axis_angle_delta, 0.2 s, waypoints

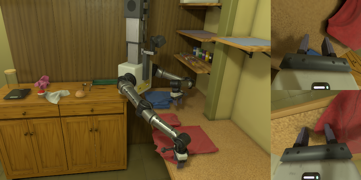R 656 -499 21, -7 8 -99, -67 74 10, 49. L 404 52 124, 21 1 -98, -44 -89 -10, 40. Base. Camera 955 -1431 891, -51 77 -39, 83 56 2

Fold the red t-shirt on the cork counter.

right position: 0.0 0.0 -0.7; rotation: -0.80 -0.59 -0.13 0.2
left position: 0.0 0.0 0.0; rotation: 0.89 -0.32 0.33 0.7
base: 0.0 0.0 0.0
